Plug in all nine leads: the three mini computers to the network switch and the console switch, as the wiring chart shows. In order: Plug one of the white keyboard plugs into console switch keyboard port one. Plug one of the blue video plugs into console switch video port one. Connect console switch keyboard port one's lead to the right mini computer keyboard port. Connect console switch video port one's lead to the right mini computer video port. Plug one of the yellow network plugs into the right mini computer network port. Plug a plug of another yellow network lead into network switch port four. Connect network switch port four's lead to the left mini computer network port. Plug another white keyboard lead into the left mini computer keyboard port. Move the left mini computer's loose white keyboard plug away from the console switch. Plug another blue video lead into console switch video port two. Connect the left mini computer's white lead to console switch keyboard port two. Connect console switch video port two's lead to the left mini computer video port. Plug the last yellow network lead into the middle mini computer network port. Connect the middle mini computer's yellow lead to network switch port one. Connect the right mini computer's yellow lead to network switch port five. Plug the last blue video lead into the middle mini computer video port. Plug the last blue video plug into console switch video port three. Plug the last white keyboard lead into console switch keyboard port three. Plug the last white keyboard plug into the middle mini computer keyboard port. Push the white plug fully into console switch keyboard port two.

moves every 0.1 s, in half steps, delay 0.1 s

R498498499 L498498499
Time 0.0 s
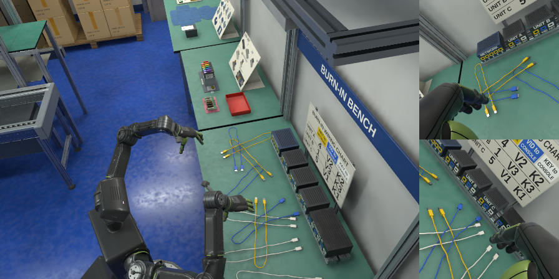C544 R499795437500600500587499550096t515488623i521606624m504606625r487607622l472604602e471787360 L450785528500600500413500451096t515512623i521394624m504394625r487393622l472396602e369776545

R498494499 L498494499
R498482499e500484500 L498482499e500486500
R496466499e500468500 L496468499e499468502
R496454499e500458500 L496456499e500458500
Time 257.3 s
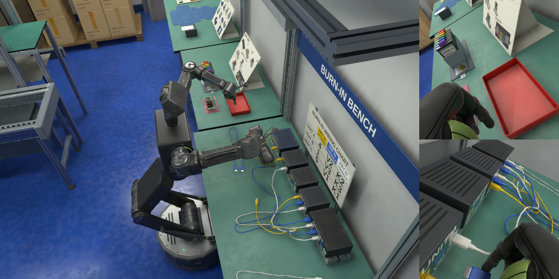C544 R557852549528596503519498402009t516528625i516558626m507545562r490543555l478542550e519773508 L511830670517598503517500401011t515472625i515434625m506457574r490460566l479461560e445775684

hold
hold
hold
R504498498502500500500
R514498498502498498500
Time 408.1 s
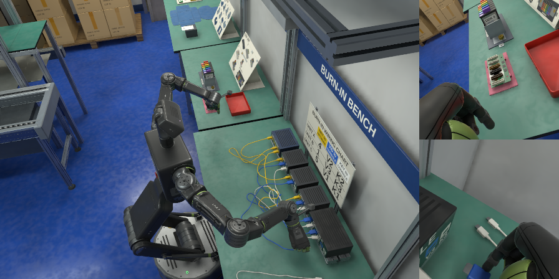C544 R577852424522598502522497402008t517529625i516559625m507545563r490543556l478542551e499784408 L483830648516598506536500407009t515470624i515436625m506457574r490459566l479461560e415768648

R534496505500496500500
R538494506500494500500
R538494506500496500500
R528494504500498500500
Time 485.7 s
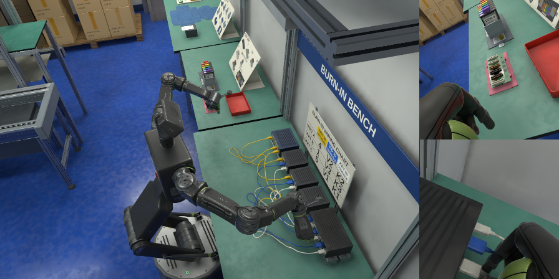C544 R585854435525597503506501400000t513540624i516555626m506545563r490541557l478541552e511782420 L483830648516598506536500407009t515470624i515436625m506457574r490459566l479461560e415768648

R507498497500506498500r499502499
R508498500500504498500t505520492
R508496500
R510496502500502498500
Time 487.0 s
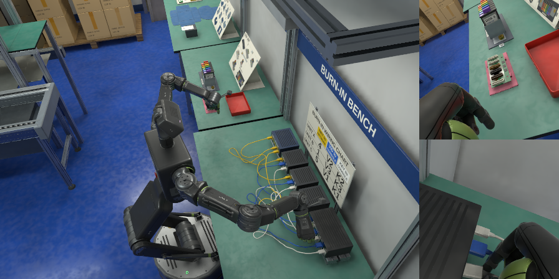C544 R586854434525597501500501400000t510542623i516555626m506545563r490543556l478541551e512783422 L483830648516598506536500407009t515470624i515436625m506457574r490459566l479461560e415768648

R507494506
hold
hold
R507496507
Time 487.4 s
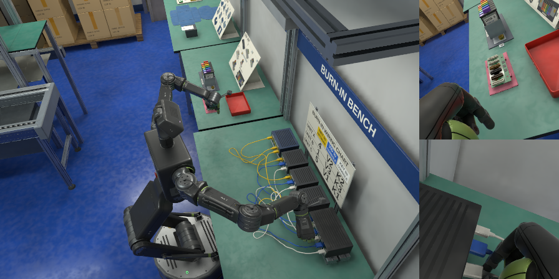C544 R586854435525597501500501400000t510542623i516555626m506545563r490543556l478541551e512783422 L483830648516598506536500407009t515470624i515436625m506457574r490459566l479461560e415768648

hold
R509496508
R509496508
R505496507
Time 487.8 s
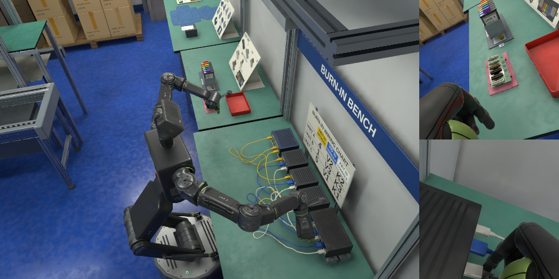C544 R586854435525597501500501400000t510542623i516556626m506545563r490543556l478541551e513783422 L483830648516598506536500407009t515470624i515436625m506457574r490459566l479461560e415768648

R503496505500496498500
R502496502
R500496500500496500500
hold
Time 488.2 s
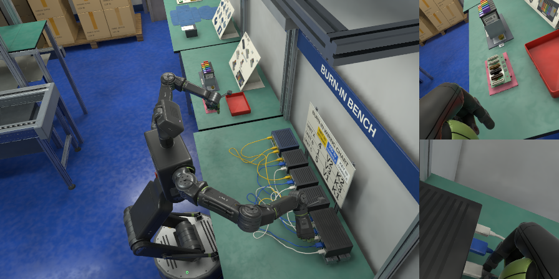C544 R586854435526597501501501400000t511542623i516555626m506545563r490543556l478541551e512783422 L483830648516598506536500407009t515470624i515436625m506457574r490459566l479461560e415768648

hold
R498498500500500500500
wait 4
R500496500t505514494i503484493m500499501r500499501l500500501
R500494500500498498500t504502498i501495497m500499505r500500504l501499504
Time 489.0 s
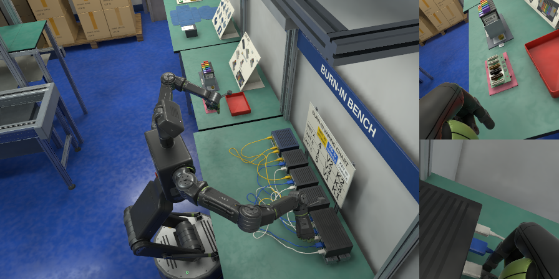C544 R586854435525597501502501400000t511541624i516555626m506545563r490543556l478541552e512783421 L483830648516598506536500407009t515470624i515436625m506457574r490459566l479461560e415768648

Rt504493501i500504500m500499506r501497507l501498506
Rt504491501i499506500m500499509r500499505l500499504
Rt503492501i499507500
Rt503493501m500499504r500500502l500500502
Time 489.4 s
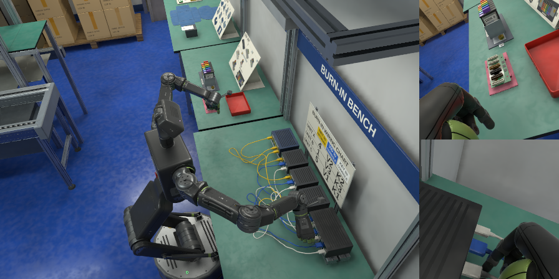C544 R586853435526597501502501400002t514534624i516559625m506544571r490541562l478540557e511782421 L483830648516598506536500407009t515470624i515436625m506457574r490459566l479461560e415768648

Ri500501501m500500502
Rt503495501i500500501r500500502
R498498502i500499500r500500502l501500501
R495498503
R495498503500498500500
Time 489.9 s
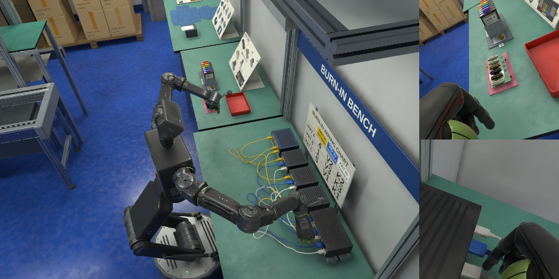C544 R586853434526597501502501400005t515532624i516561625m506543574r490541565l479540559e511782421 L483830648516598506536500407009t515470624i515436625m506457574r490459566l479461560e415768648

R495498503l500499501
R494498501500498500500
hold
hold
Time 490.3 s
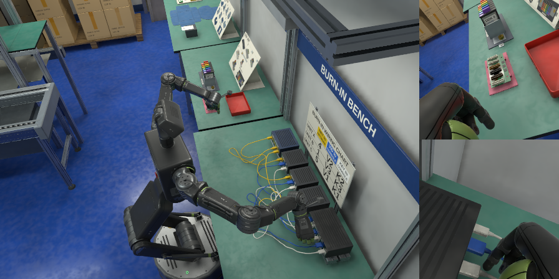C544 R585854435526597502504501400007t516530624i516561625m506543575r490541566l479539560e511782420 L483830648516598506536500407009t515470624i515436625m506457574r490459566l479461560e415768648

R496494499
R496488499
R495478497t500500501
R489466494
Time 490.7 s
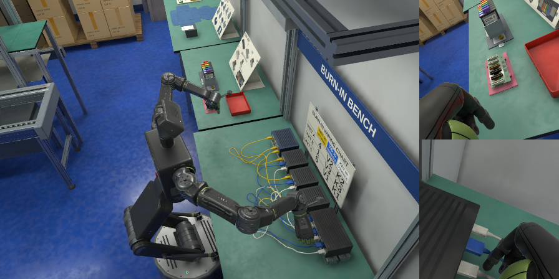C544 R585852434526597502504501400008t516529625i516561625m506543575r490541566l479539560e510782419 L483830648516598506536500407009t515470624i515436625m506457574r490459566l479461560e415768648

R481448494500498500500t499503500
R470436498502494502500t499503499
R446432514499486504500
R426436534499478506500
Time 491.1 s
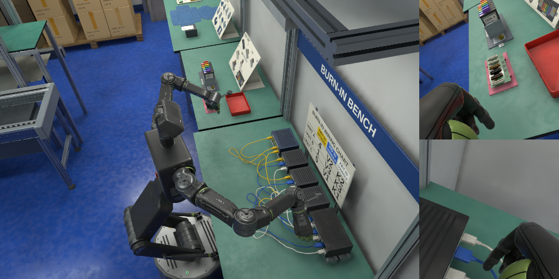C544 R581842434525597503506501400006t516531625i516561625m506543575r490541566l479539560e506780415 L483830648516598506536500407009t515470624i515436625m506457574r490459566l479461560e415768648

R424452564499474506500
R430472586498476508500
R434482595498478508500e515478517
R439484590499478506500e520476524
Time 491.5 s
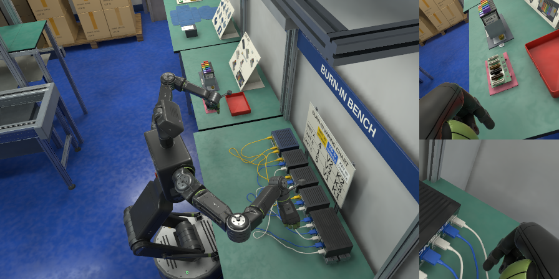C544 R565832446521598505523500403005t516532624i516561625m506544575r490541566l479539560e501778410 L483830648516598506536500407009t515470624i515436625m506457574r490459566l479461560e415768648

R452486568497484505500e520484522
R467490542499490504500
R484496519
R495498505
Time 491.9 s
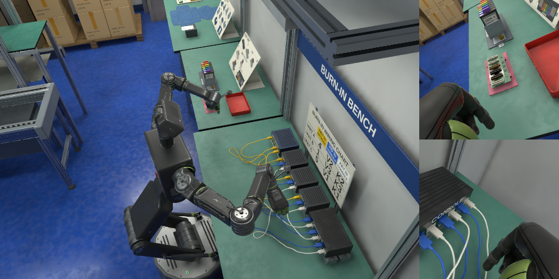C544 R555829461517598506535500406005t516532624i516561625m506544575r490541566l479539560e505774414 L483830649516598506536500407009t515470624i515436625m506457574r490459566l479461560e415768648

hold
hold
R491494504t499494500i499507500
R484490511t499487500i499513500
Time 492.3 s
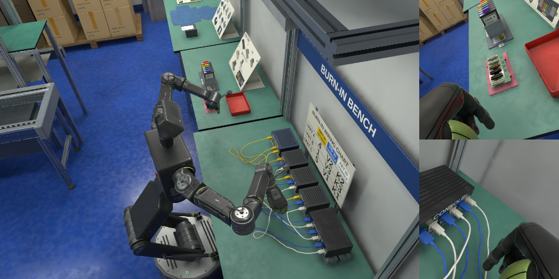C544 R554829462517598506535500406005t516532624i516561625m506544575r490541566l479539560e505774414 L483830648516598506536500407009t515470624i515436625m506457574r490459566l479461560e415768648

R472482519
R462476525t500492500i500507500
R455474530
R455474532e508466520
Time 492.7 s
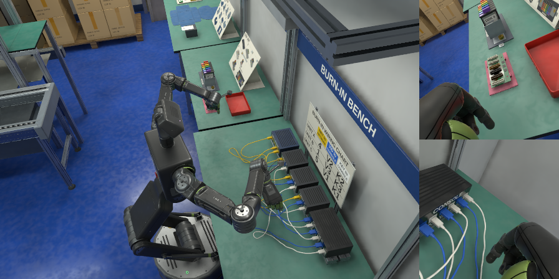C544 R547825467517598506535500406024t515520625i515574625m507544575r490541566l479539560e506772416 L483830649516598506536500407009t515470624i515436625m506457574r490459566l479461560e415768648

R455472532e507454526
R460474529e505458524
R469482520500500502500e502466519
R479488512e500474512
